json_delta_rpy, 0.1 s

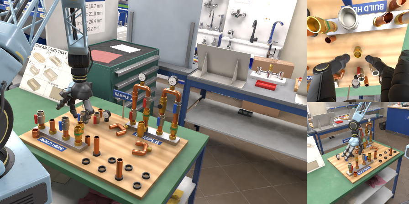R 545 417 106, -1 0 -100, -16 99 0, 45, tips 0 -35 175, 30 122 159, 0 33 178, -30 124 158. Base. Camera -1 -558 718, 65 63 -42, 72 -69 9

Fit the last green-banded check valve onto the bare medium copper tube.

{"arm": {"position": {"x": -0.4, "y": -0.4, "z": -0.9}, "rotation": {"roll": 0.0, "pitch": 0.0, "yaw": 1.5}}}
